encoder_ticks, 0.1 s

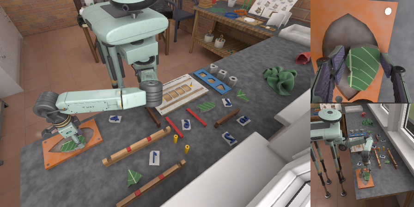R joints 18 113 83 91 67 96 -24, 430 -479 38, 0 0 -100, 100 5 0, 64. Torso joints 413. Base. Camera 892 -334 638, -57 34 -75, 54 84 -2
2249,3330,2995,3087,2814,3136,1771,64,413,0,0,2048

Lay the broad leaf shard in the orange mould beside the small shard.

2248,3328,2997,3090,2816,3133,1770,51,413,0,0,2048
